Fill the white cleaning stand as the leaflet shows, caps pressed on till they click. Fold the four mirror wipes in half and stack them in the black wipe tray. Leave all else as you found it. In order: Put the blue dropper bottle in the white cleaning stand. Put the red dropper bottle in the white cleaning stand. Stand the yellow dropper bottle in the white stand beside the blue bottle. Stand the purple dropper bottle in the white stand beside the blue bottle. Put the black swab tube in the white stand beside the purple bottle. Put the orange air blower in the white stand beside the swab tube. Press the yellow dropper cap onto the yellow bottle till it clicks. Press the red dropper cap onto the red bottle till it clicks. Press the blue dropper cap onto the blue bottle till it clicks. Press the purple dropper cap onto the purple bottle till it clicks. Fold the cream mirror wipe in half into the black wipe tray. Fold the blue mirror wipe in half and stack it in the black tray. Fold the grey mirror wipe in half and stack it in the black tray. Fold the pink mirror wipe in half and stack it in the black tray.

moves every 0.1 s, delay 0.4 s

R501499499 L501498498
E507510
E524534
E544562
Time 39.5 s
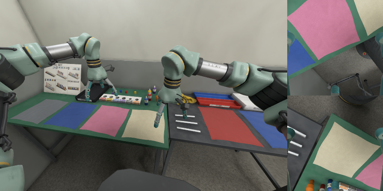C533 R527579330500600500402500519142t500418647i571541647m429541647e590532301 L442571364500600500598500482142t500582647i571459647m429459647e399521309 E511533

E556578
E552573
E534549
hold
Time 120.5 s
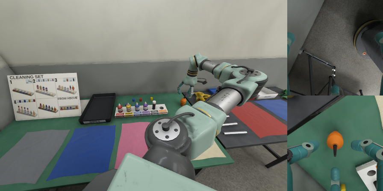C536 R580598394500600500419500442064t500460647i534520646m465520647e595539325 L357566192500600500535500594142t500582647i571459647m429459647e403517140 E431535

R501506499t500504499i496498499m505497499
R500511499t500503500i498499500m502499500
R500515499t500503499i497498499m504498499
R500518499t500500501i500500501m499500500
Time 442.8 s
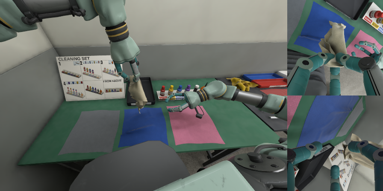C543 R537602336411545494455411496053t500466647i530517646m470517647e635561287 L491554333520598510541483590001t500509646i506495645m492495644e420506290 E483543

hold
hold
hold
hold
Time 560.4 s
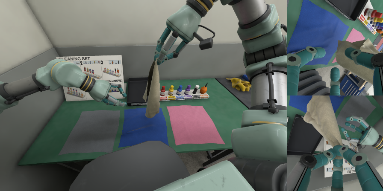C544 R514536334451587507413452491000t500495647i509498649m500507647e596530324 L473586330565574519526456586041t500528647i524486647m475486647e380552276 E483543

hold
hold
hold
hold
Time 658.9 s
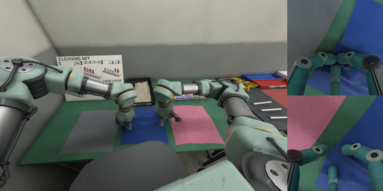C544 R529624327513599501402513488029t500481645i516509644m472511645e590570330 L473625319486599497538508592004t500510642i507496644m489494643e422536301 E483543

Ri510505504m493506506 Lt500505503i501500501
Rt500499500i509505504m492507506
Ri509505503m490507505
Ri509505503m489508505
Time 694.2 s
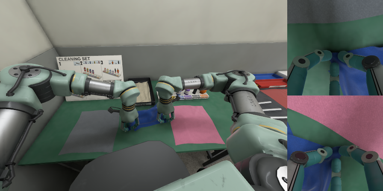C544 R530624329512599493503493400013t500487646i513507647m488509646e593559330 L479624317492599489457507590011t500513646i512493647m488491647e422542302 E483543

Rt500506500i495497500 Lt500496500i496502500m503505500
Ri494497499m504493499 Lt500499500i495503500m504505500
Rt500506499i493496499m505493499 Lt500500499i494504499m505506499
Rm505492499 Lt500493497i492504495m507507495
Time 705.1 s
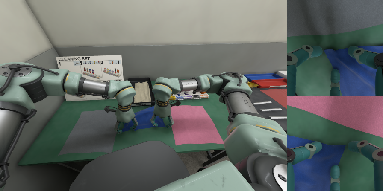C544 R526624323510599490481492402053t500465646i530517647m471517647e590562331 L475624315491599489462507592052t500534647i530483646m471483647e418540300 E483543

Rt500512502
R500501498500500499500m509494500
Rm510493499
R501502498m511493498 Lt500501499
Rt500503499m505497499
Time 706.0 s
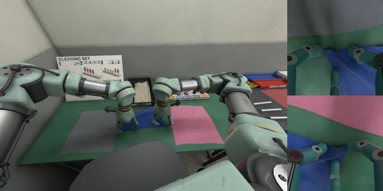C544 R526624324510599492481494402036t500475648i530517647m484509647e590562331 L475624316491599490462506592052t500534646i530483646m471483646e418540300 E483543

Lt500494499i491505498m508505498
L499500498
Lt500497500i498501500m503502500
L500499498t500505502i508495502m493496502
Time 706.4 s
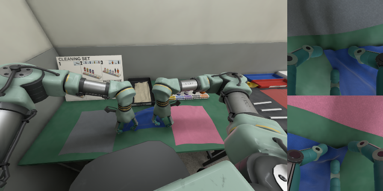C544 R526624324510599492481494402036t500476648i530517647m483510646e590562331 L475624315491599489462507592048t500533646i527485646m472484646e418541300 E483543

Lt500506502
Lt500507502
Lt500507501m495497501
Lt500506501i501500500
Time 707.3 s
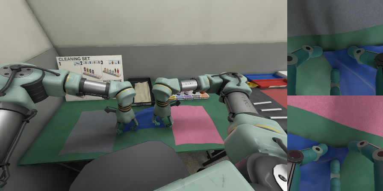C544 R526624324510599492481494402036t500476648i530517647m483510646e590562331 L475624315491599489462506592052t500535646i529483647m471483646e418540300 E483543

R498501499 Lt500503501
R497502500
R496502501 Lm496498502
R495501501 Lt500502501
R495501501
Lt500501501
hold
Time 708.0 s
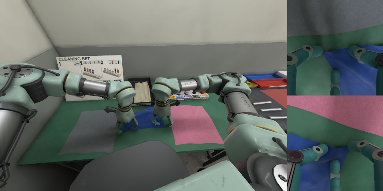C543 R527623325511599491480494402035t500478647i530517647m483510646e590561332 L476623317491599489462506592053t500535647i529483647m470483646e419539302 E483543

Lm496498501
Lt500501500
hold
hold
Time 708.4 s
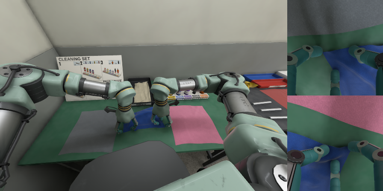C543 R526623326511599491480493402034t500480647i530517647m483510646e589562333 L476623317491599490462506592053t500535647i529483647m471483647e419539302 E483543

Rt500508499m507496500
Rt500510501 Lt500501500
Lt500501500
Rt500506501 Lt500500499
Lt500499500
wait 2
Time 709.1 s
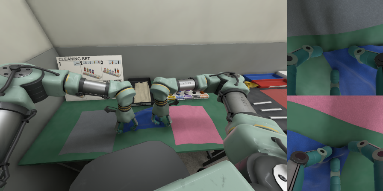C544 R524624325510599491481493402025t500487648i530517647m488507647e588562332 L475624315491599489462506592053t500535647i529483647m470482647e418540300 E483543

Lm495499501
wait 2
Rt500507498m514492491 Lm496500501
Rt500523485
Rt500523484m513493491
Rt500521485m510492492
Rt500518487m510488491
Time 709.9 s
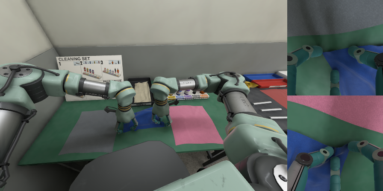C544 R524624325510599492481494402020t500490648i530517647m492505645e588562332 L475624315491599489462506592052t500534647i529483647m470482647e418540300 E483543

Lt500499499
hold
Lm496500501
hold
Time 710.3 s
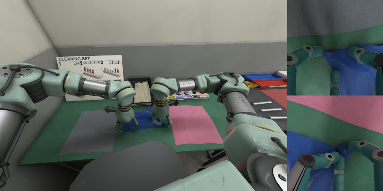C544 R524625324511599491481493402015t500501641i530517647m499511642e588563332 L475624315491599489462506592052t500534647i529483647m470482647e418540300 E483543

Lm496500501
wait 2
R499497499 Lt500501501
R499496499
R499494499 L499502499
R500493499
R500492499 L499503499
R500493499
R499494499 L499504499m495501502
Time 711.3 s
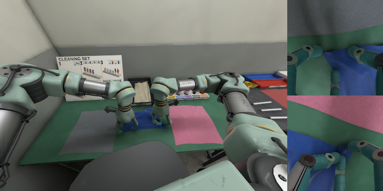C544 R524624324510599491481493402016t500502640i530517647m499512642e588562332 L475624315491599489462507592052t500534647i529483647m470483646e418540300 E483543

R499495499
hold
Lt500501500
hold
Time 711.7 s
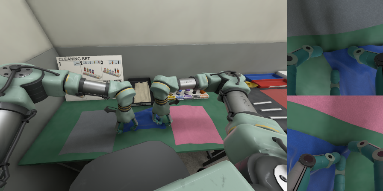C544 R524622325510599491481493402016t500502640i530517647m499512642e588561332 L475624315491599490462506592052t500534647i529483647m470483646e418541300 E483543

hold
Rt500479505i492495499m481502504 L500504501t500496500i496502500m503503501
Rt500469506i499500500m473506505 L501504502m504503500
Ri501501500m474508504 L502505503t500496500i496502500m504503500
R500498499t500480502m484505502 L501504503t500496500i496502500m503504500
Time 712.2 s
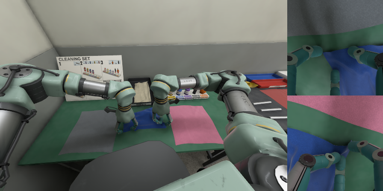C544 R524621325510599491481493402016t500502640i530517647m499512642e588561332 L475624315492599490462507592052t500534646i529483647m471483646e417541300 E483543

L501504503t500496500i496502500m503505500
R499497499m497500500 L501504503t500496500i496502500
R499497499 L501504503t500496500i496503500m502506500
R500497499 L501504503i496503500
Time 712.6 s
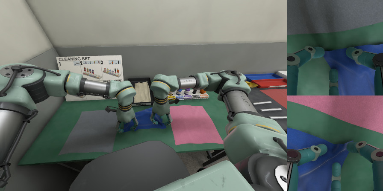C543 R526620326510599491481493402047t500471646i529517647m474517647e589560333 L477623318492599489462507592044t500529646i525485646m475481646e420540303 E483543

R500497499 L501504502t500497501i496503500m501506501
R501496498 L501504502t500497501i496502500m501506501
R501496498 L501504502t500497501i496502500m501506501
R502495498 L502505502t500496500i496502500m501507500
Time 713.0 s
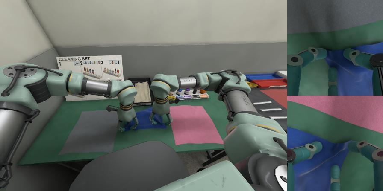C544 R524620325510599491481493402052t500466646i529517647m471517647e588560332 L476624318491599489462506592034t500524646i520488647m479482646e420541301 E483543

R502495497 L502505502t500496500i496502500m501507500
R502494497 Lt500496501i495502500m501507501
R502494496 L501504501t500497501i495503500m501506501
R502495497 L501504501t500497501i495503500m501506501
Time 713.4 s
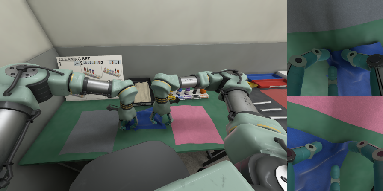C544 R525619324510599491481493402052t500466646i529517647m471517647e589560332 L477624319491599490461506592026t500520646i516491647m482484646e420541302 E483543

R502496497 Lt500495500i495503500m502506500
Li495503500m502506500
Lt500495500i495503499m502506500
Li494503499m502505500
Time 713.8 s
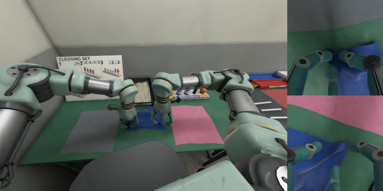C544 R526618323510599491481493402052t500466646i529517647m471517647e589559332 L477624319491599490461506592016t500516646i511494647m486487646e421541302 E483543

Lt500495500i494504499m503505500
Lt500495500m503504500
Lt500494500i499501499m504504500
Lt500493499m505504500
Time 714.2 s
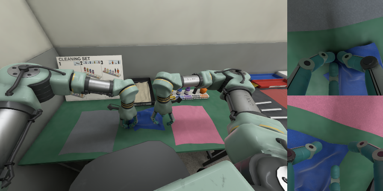C544 R526617323510599491481493402052t500466646i529517647m471517647e590559331 L477624320491599490461506592007t500512647i506496647m488491647e421541302 E483543

Lt500492499
Lt500492498m506504499
Lt500497499i498501499m503502499
Lt500487492i485509490m515509490
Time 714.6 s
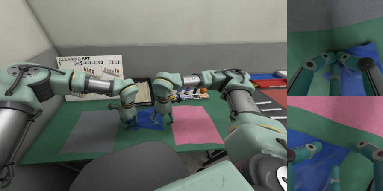C544 R526617323510599491481493402052t500466646i529517647m471517647e590559331 L477624320491599491461505592002t500510648i505497647m491494648e421541302 E483543

Lt500477485i473516479m526516479
Lt500471479i467519470m533519470
Lt500472480i468518471
Lt500473481m531518472
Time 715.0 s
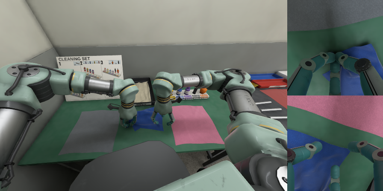C544 R526617323510599491481493402052t500466646i529517647m471517647e590559331 L477624320491599490461505592000t500507648i505497647m493495648e421541302 E483543

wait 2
L499504497
L499502497
L499500498
L499497498
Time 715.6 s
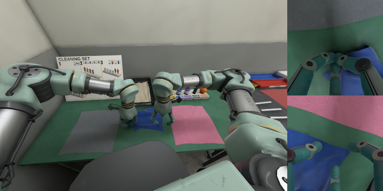C543 R527616324510599491481493402052t500466646i529517647m471517647e591558332 L479623321491599490462506592000t500506647i505498647m494497646e423540303 E483543

L499494499
L500491499
L500489500t500478487i474515479m525514481
L501489500t500484492i481511487m518510488
L501490500t500483491i480512486m519511487
L500490500t500480488i477514482m522513483
R499499499 L500492500t500478486i474515479m525515480
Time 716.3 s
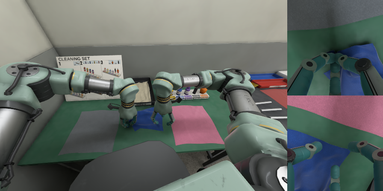C544 R526617323510599491481493402052t500466646i529517647m471517647e590558331 L477622320491599489462506592000t500506647i505497647m495497646e422539301 E483543

L499494500t500476483i471517475m528516476
L500496499t500477484i472516476m526515478
Lt500478485i473516477
L500498499t500482489i478513483m520513484
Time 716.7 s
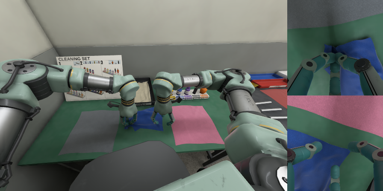C544 R526617323510599491481493402052t500466646i529517647m471517647e590558331 L478619320491599489462506592000t500506648i505497647m494496647e422537301 E483543

Lt500489493i485508490m512509491
Lt500496497i494503496m504504497
Lt500497497i496501497m502503497
hold
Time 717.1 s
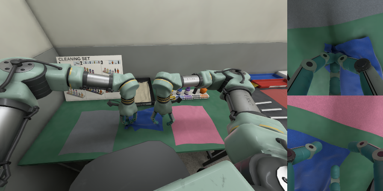C544 R526617323510599491481493402052t500466646i529517647m471517647e589559331 L478618320491599489462506592000t500506647i505497647m494496647e422537301 E483543

hold
R499499498 Lt500496498
R498499495500502500500
R496500492500503500500 Lm504503498
R495501489500505500500
R494503487500506500500
R494504487500507500500
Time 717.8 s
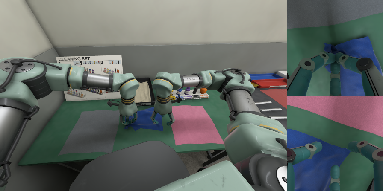C544 R526617322510599491480493402052t500466646i529517647m471517647e589559331 L478618320491599489462506592000t500507647i506496647m492496646e422537301 E483543

R494505489500508500500
R495506490500508500500
R497507493500507500500
R498508496501505500500
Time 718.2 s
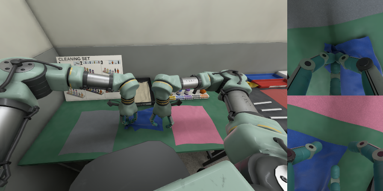C544 R524619319510599490474493404052t500466646i529517647m471517647e588561332 L478618320491599489462506592000t500507647i506496647m492496646e422537301 E483543

R499509498
R499509498
R500507499
R500506499
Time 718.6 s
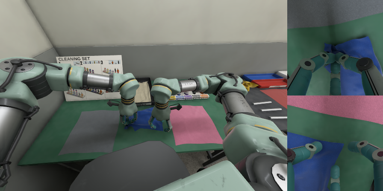C544 R523621316509599489466493406052t500466646i529517647m471517647e587564332 L478618320491599489462506592000t500507647i506496647m492496646e422537301 E483543

hold
hold
hold
R500503499499500499500t500511500m508495501
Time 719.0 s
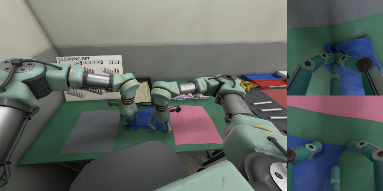C544 R523624316508599490465493407052t500466646i529517647m471517646e587566332 L478618320491599489462506592000t500507647i506496647m492496646e422537301 E483543

Rt500512501m506495502
hold
hold
hold
R503504498t500501500
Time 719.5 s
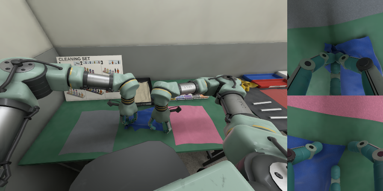C544 R522624317508599490465494407049t500470647i529517647m472518647e587566332 L478618321491599489462506592000t500507647i506496647m492496646e422537301 E483543

hold
hold
hold
R502504499 Lt500497498
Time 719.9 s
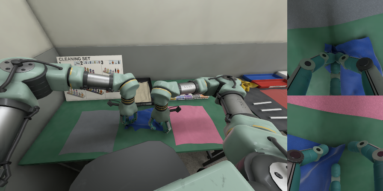C544 R522624317507599490465493407042t500478647i529517647m474517648e588566332 L478618321491599489462506592000t500507647i506496647m492496646e422537301 E483543

R501505500 Lm505503498
R501505501
R500505501 Lt500496498
R500504501
R500504502
hold
Rm499494501
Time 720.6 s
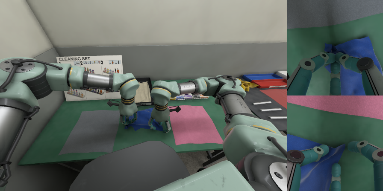C544 R522624317507599489465492407041t500479647i529517647m475517647e587566332 L478618321491599489462506592000t500508646i506496647m493497646e422537301 E483543

hold
hold
Rt500511500m504491502
Rt500509502m504490502
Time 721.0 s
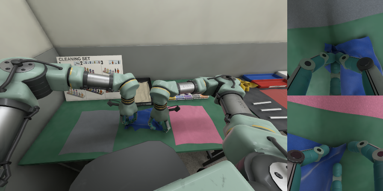C544 R521624318508599489465492407040t500479647i529517647m477518647e586566332 L478618321491599489462506592000t500508646i506496647m493497646e422537301 E483543

Rt500510501 Lm504503498
Rt500502499
Rt500499499m501492500 Li496501498
Rt500497499
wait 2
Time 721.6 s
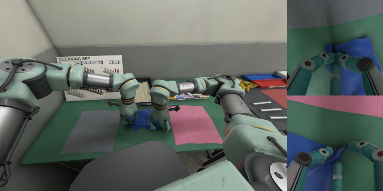C544 R521624318507599489465492407032t500489648i529517647m480518649e587566333 L478618321491599489462506592000t500508646i506496647m493497647e422537301 E483543

hold
Rm501493500
Li495501498
R503504499
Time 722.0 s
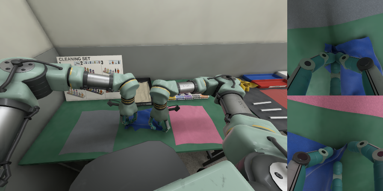C544 R521624318507599489465492407034t500487647i529517647m479518649e587566332 L478618321491599489462506592000t500508646i506496647m493497647e422537301 E483543

hold
hold
R503503499 L500499499
hold
hold
Rt500503500m507489499
Rm507488499 Lt500495498
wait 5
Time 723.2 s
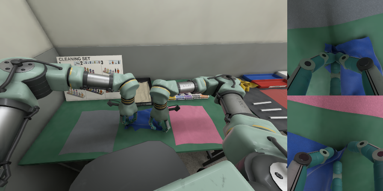C544 R521623318507599489465492407031t500490647i529517647m480517651e587566332 L478618321491599489462506592000t500507647i506495647m493497647e422537301 E483543

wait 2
R503504500
hold
R503503500 Lt500496498
hold
R502502499
R501501499
Rm504491499
Rm504492499
Rm504492499
Rm504492498
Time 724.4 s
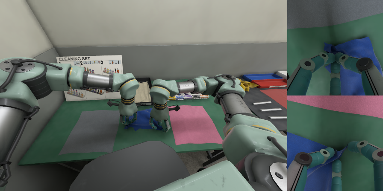C544 R521623318508599489465492407028t500490647i529517647m483513650e586566332 L478618321491599489462506592000t500507647i506495647m493497647e422537301 E483543

Rm504493498
Rm504494498
Rm503495499
hold
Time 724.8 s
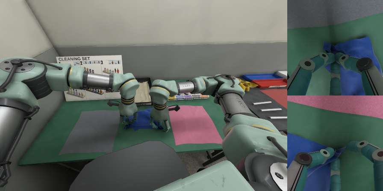C544 R521623318508599489465493407023t500490647i529517647m487506649e586566332 L478618320491599489462506592000t500507647i506495647m493497647e422537301 E483543

Rm504501498
Rm502502498
Rm502503498
Rm500502499
hold
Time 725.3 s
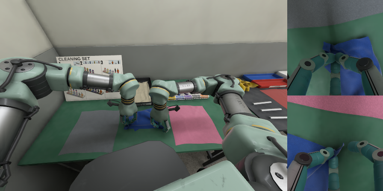C544 R521624318509599489465493407021t500489647i529517647m490502648e586566332 L478618320491599489462506592000t500507647i506495647m493497647e422537301 E483543

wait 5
Rt500506498m505497498
hold
Rt500505498
hold
hold
hold
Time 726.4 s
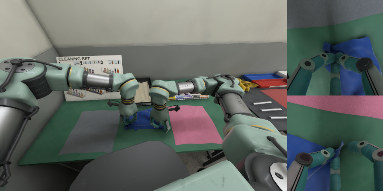C544 R521624318509599489465493407018t500492647i529517647m493505647e585566332 L478618320491599489462506592000t500507647i506495647m493497647e422537301 E483543

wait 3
R499497499
R499495499
R499493499
R499491499
R499490499 Li495502498
R498490499
R498492498
R499494498
